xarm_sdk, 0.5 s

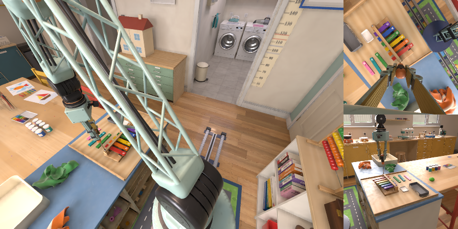R 638 -114 1007, 0 0 -100, -73 69 0, 31. Camera 16 137 1648, 32 -65 -69, -90 -44 0
arm.set_servo_cartesian([638.3, -113.5, 1007.4, -179.9, 0.1, -133.5])
arm.set_gripper_position(151)

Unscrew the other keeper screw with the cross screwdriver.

arm.set_servo_cartesian([639.6, -115.8, 1005.4, -179.9, 0.2, -87.5])
arm.set_gripper_position(2)
